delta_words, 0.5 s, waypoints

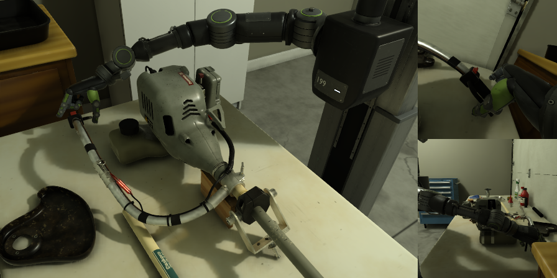R -354 575 809, -15 86 -48, -93 -29 -21, 55, tips 17 1 113, 17 96 110, 6 50 71, -12 46 63, -26 44 58. Camera 639, 2 62 78, 100 -3 0

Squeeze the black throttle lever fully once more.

R right 10 up 89 away 30 tipaway 0 open 1t500499500i500502499m500500500r500500500l500500500
